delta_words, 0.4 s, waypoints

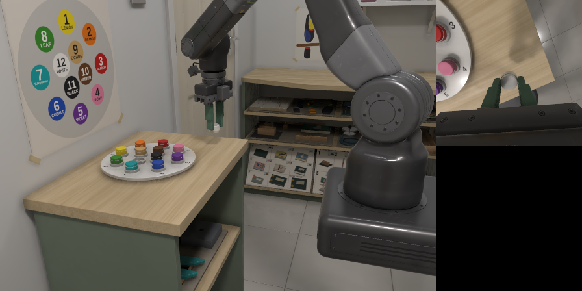R -18 313 1046, 0 100 1, 66 0 75, 28. Base. Camera 383, -1 34 94, 100 3 0

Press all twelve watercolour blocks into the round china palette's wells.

R left 123 up 5 near 86 tipaway 0 close 28 B500500500
